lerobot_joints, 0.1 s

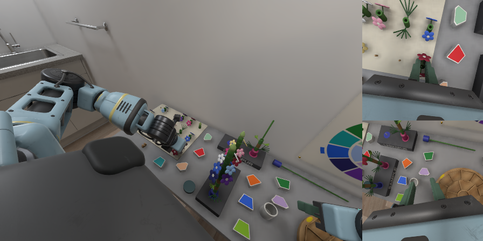R joints 127 42 -105 127 -115 61 58, 474 -100 147, 41 28 -87, 56 -83 0, 38. L joints 112 72 -112 131 -136 64 80, 435 330 25, 41 5 -91, 12 -99 0, 13. Torso joints 403. Base. Head 44 42. Camera 175 58 528, 53 52 -67, 70 -71 0
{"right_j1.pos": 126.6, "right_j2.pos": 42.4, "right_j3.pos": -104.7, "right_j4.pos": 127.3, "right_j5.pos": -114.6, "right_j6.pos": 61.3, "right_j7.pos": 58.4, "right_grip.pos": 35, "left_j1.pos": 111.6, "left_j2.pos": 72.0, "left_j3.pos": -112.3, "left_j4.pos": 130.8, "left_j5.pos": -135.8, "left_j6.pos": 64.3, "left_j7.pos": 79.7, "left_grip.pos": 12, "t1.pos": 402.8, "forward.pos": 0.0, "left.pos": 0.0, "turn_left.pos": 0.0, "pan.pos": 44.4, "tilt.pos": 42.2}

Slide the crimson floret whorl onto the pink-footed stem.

{"right_j1.pos": 126.6, "right_j2.pos": 42.5, "right_j3.pos": -104.7, "right_j4.pos": 127.4, "right_j5.pos": -114.6, "right_j6.pos": 61.3, "right_j7.pos": 58.4, "right_grip.pos": 35, "left_j1.pos": 112.7, "left_j2.pos": 72.7, "left_j3.pos": -111.3, "left_j4.pos": 131.8, "left_j5.pos": -134.1, "left_j6.pos": 65.5, "left_j7.pos": 78.7, "left_grip.pos": 0, "t1.pos": 402.8, "forward.pos": -0.1, "left.pos": 0.1, "turn_left.pos": 0.0, "pan.pos": 44.4, "tilt.pos": 42.1}
